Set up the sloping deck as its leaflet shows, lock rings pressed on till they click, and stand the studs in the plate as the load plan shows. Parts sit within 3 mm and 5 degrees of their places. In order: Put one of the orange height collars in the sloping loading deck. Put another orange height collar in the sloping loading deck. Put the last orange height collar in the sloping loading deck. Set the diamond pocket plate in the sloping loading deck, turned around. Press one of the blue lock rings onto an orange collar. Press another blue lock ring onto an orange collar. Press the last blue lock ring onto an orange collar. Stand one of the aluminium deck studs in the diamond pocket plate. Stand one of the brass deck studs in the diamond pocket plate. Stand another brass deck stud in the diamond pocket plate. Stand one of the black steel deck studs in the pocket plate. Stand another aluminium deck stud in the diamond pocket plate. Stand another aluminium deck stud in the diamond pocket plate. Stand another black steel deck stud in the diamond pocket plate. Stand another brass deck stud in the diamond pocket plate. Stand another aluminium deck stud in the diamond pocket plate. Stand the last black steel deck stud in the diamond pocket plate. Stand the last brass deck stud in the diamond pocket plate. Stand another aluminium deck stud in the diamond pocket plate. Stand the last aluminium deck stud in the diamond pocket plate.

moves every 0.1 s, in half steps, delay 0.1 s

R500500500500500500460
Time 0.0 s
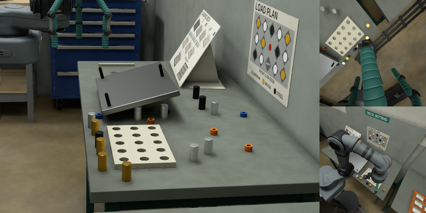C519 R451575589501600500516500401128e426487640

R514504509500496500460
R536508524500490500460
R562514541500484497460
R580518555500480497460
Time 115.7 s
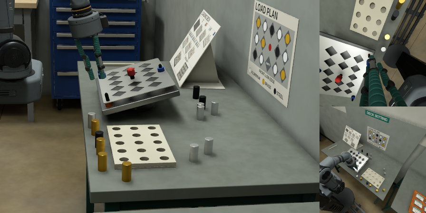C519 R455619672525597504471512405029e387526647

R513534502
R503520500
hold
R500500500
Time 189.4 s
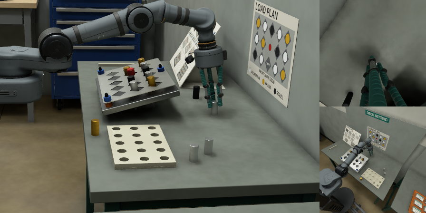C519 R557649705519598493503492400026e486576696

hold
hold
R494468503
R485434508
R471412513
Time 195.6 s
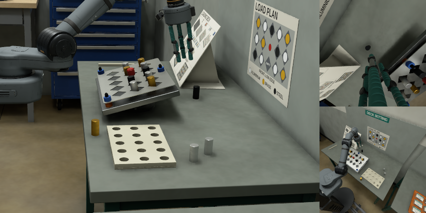C519 R532620748521598503504502400038e466553714

R544556498
R527554503
R515548502
R510538499
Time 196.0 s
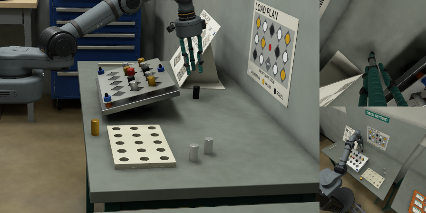C519 R540632748520598503504502400038e475564717

R504520499501500499500
R501506501
hold
hold
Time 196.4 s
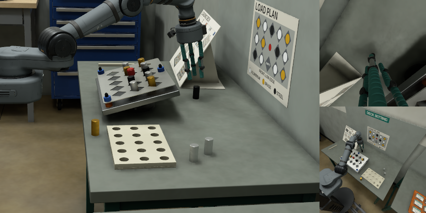C519 R541636748521598504504503400038e475566716

hold
R500520503
R503540506
R505550506
R507546505
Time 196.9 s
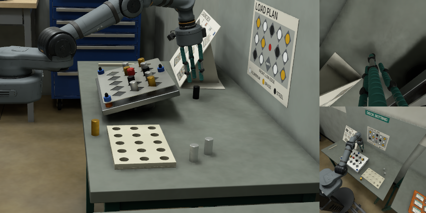C519 R541640749521598504504503400038e476568717

R507538502500500500500
R506530500
R506518500
hold
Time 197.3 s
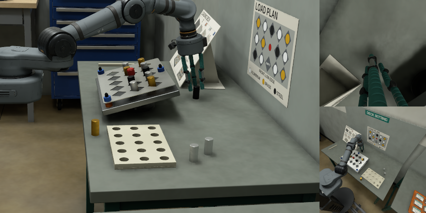C519 R543648749520598503504503400038e478573718

hold
R500498500500500500477
hold
R500500500
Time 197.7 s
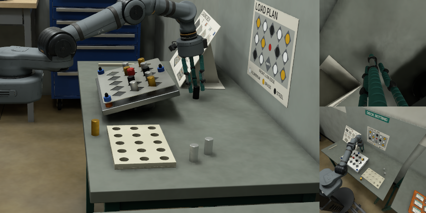C519 R543649749520598504504503400037e478573718

hold
hold
hold
hold
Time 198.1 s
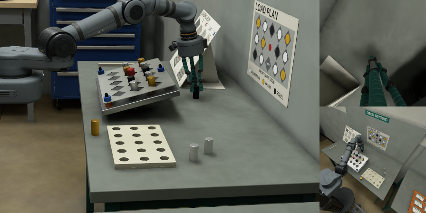C519 R543649749520598503504503400026e478573718

hold
R492466500
R485432498
R472404496
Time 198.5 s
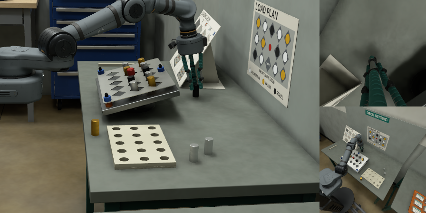C519 R542645750520598504504503400026e477572717

R461398495
R448400496499500499500e454436482
R435408497499500496500e442436475
R421420496500500494500
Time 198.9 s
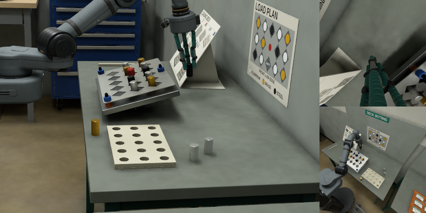C519 R533624749522597504504503400025e470558714

R411430497502500493500
R402440497502500493500
R398448498500500494500
R395460498500500494500
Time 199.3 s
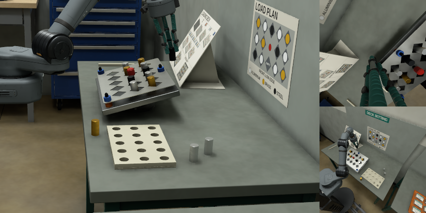C519 R514610748529596505505504400025e453544706

R393470498500500494500
R390478498502500493500
R388488496502500493500
R388502496502500493500
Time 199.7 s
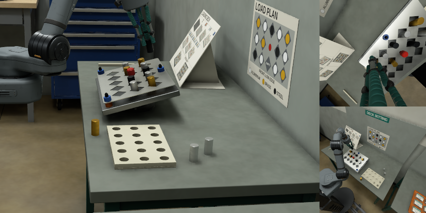C519 R491605747535594506505505400025e435534696

R390514498502500493500
R388522499500500494500
R393528498500500494500
R401538498500500494500
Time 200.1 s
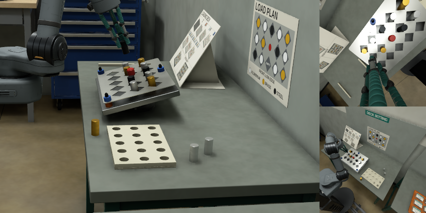C519 R468608747541591507505505400025e422530688

R415548499502500493500
R452556501e478510512
R491558502
R513550502500500503500
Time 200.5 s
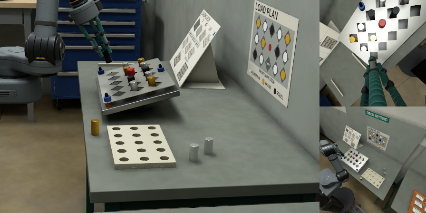C519 R454619747546589507505506400025e415530688

R517538504
R510520502
hold
hold
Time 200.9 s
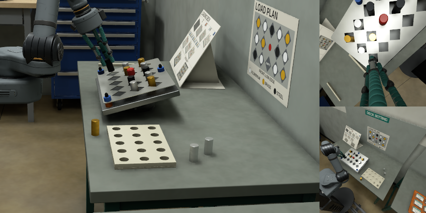C519 R456626747545589507505506400025e416532692

hold
hold
R504508499498500507500
R507518499498500515500
R507528499498500515500
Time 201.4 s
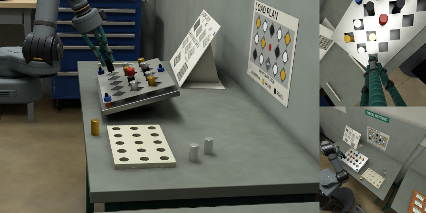C519 R456626747543590507505505400025e417532692

R504530499
R501526499
R500520500500498500514
R501512499500500500511
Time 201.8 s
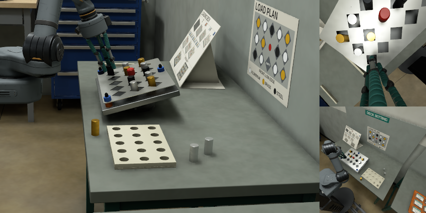C519 R458632747537593506505505400025e419534694

R501504499500500500500
hold
hold
hold
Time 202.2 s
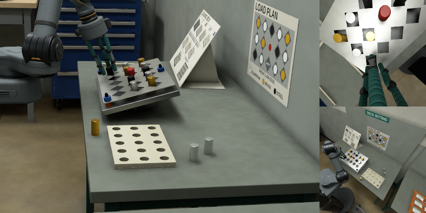C519 R458634747537593506505505400036e419534695

R487466498
R476436489
R477438456500500506505
R485462419498500510500
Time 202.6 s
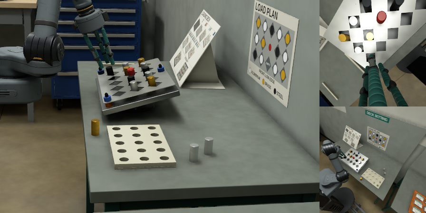C519 R455626745536593507506505400036e418532691

R496484395497502511500
R502498387497502511500
R504504386495500513497
R502506384497500514500
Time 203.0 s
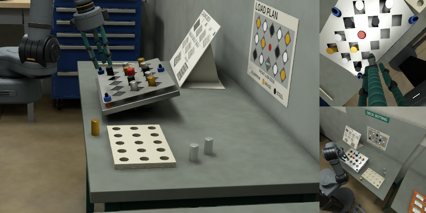C519 R454623723529596506505504400041e414527673

R504506386497502514500
R505506384495502513500
R504506386495502513500
R504506386495502513500
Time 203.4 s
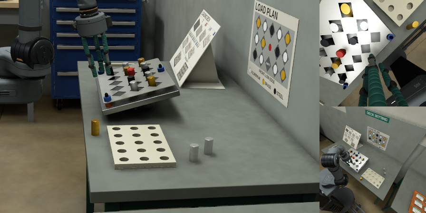C519 R454624699520598504505503400038e407526658

R504506386495500513500
R504506386495500513500
R504506386495500513500
R504506386495500513500
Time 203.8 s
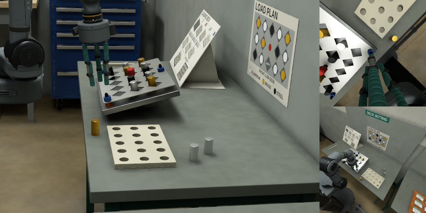C519 R455625675510599503504503400038e400526652

R504508386495500513500
R502510390494502511500
R501522412494500508500
R503536441497500506500
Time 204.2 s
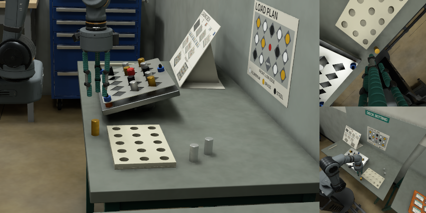C519 R455627652502600501504501400038e402527650

R503542470497500503500
R502538490
R500524500
hold
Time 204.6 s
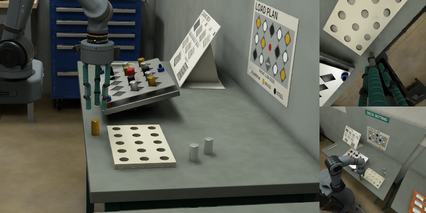C519 R456635646499600501504501400038e408528648

hold
hold
hold
R497522503
R494544505
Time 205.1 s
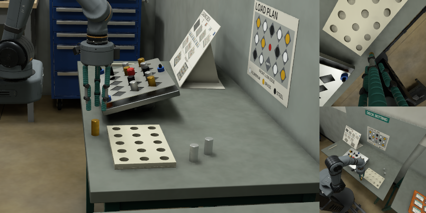C519 R456636646500600500504500400038e409528649

R496554504
R497548503e526516496
R499542501
R499534501
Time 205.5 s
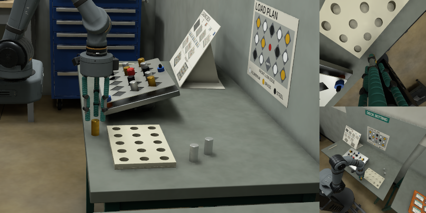C519 R455646647499600500504500400038e415530648

R500520500
hold
hold
R500498500500500500476
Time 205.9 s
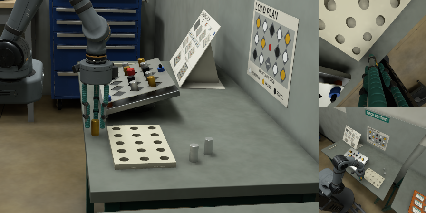C519 R455651647500600500504500400038e418532648

hold
hold
hold
hold
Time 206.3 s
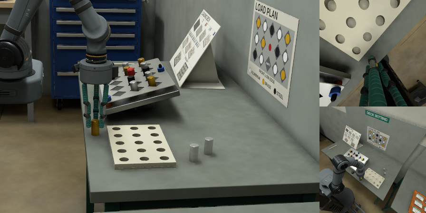C519 R455650647500600500504500400027e418532648

hold
hold
hold
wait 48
R500494500
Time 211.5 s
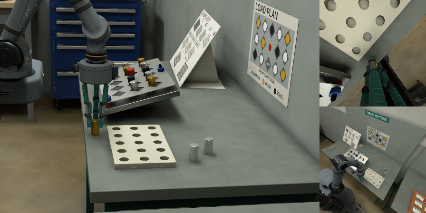C519 R455651647500600500504500400025e418532648

R501466504
R504432513500500497500
R507414534502500493500
R513410556501500489500
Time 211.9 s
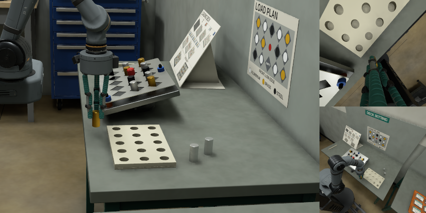C519 R455641649502600500504500400025e413530649

R518412570502500487500
R519416577503500486500
R517426584505500485500
R518438591504500483500
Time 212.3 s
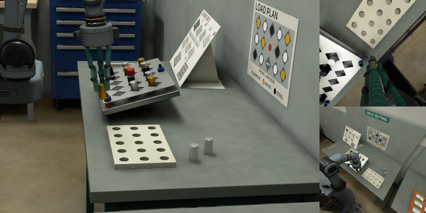C519 R459623664512599501504501400025e399526651

R524460597505500482500
R527486595505500482500
R524520568505498487500
R520542536503498494500
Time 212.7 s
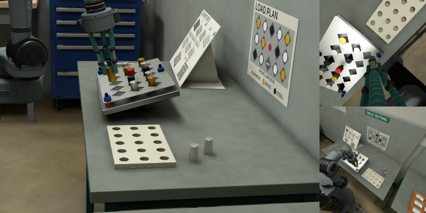C519 R464617683525597503504502400025e398526651

R514548512
R510540502
R504522499
hold
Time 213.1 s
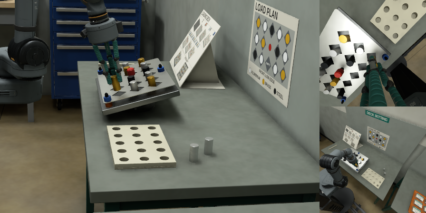C519 R467626686526597504504503400025e405526655

hold
hold
hold
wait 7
R503514503
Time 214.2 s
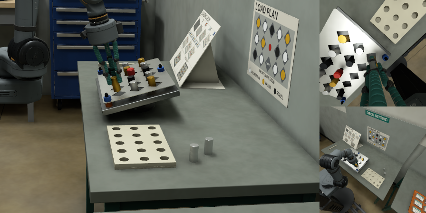C519 R467626686526597504504503400025e405526656

R504528504
R504532504
R500528503500500500500
R499522501
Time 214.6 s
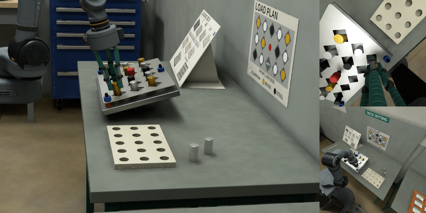C519 R468632687526597504504503400025e409527658

R500516500500500500515
R500508500500500500509
hold
hold
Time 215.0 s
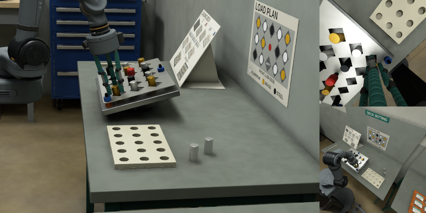C519 R468635687526597504504503400034e411527659

hold
hold
R493472498
R486442497
R483432496
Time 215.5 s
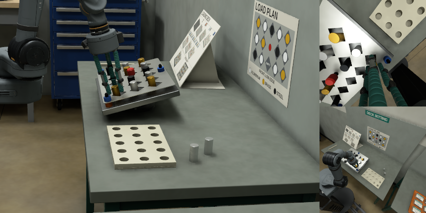C519 R467633687526597504504503400034e409527658

R485440498
R492464500
hold
hold
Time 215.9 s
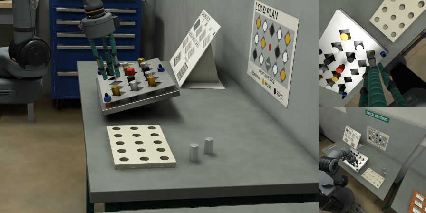C519 R464621686526596504505503400034e401526653

hold
B500499500
B500491500
B500478500
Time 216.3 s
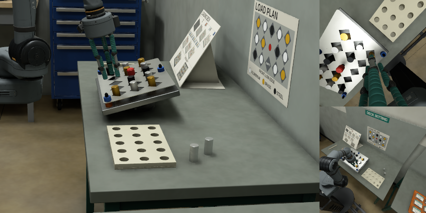C519 R464621686526597504504503400034e401526653

B500462500
B500451500
B500444500
B499444501
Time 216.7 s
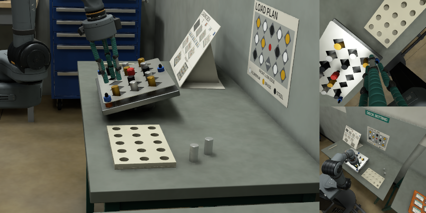C519 R466621672526597504504503400034e404526639

B499450501
B500461500
B500475500
hold
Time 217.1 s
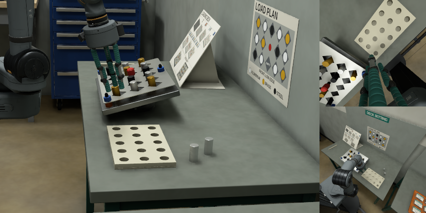C519 R470621650526597505505504400034e407526618

hold
hold
hold
hold
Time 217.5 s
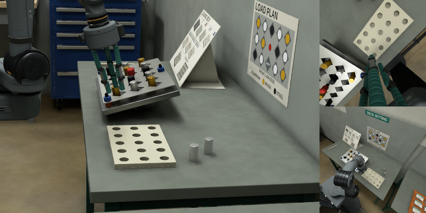C519 R470621649526597504505503400034e407526615

hold
hold
R522502485500500503504
R545506467500500506500
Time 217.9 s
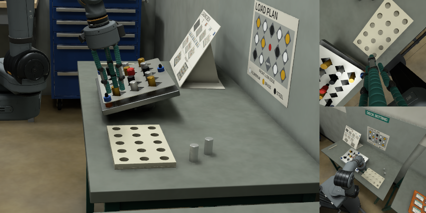C519 R470621649526597504505503400034e407526615

R566510451500500508500
R578510443497500508500
R583510440497500508500
R583510440497500508500
